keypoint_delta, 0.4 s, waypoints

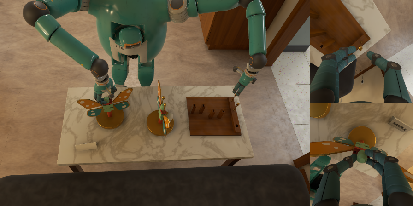R -172 1000 595, 1 100 -1, -79 0 -62, 16, tips 0 -17 145, 12 16 146, -12 16 146. L 510 1047 702, 0 100 0, 68 0 74, 26, tips 0 22 145, 12 -21 146, -12 -21 147. Base. Camera 1193, 5 86 50, 100 -6 0

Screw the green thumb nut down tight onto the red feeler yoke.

R501499498495500479508500521t500499500i500499500m500499500 L500500500500500500500499500t500499500i500501500m500500500 B499500500
